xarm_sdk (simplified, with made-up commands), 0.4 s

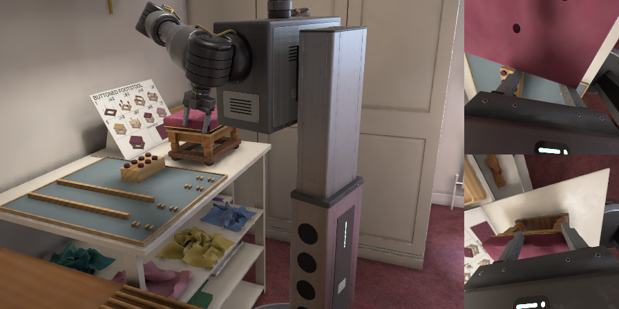R 546 -364 165, 24 6 -97, -94 -23 -25, 75. L 475 -71 167, 24 7 -97, -94 -22 -25, 75. Base. Camera -614 975 575, 62 -71 -33, -76 -65 -3
right.set_servo_cartesian([545.6, -363.7, 165.1, -165.6, -0.2, -76.0])
right.set_gripper_position(583)
left.set_servo_cartesian([475.2, -71.4, 166.5, -165.8, 0.8, -76.6])
left.set_gripper_position(582)
base.move(0.0, 0.0, 0.0)

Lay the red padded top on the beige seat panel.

right.set_servo_cartesian([543.8, -358.0, 155.7, -165.5, 0.2, -76.0])
right.set_gripper_position(580)
left.set_servo_cartesian([476.4, -75.0, 157.4, -165.3, 0.3, -76.2])
left.set_gripper_position(579)
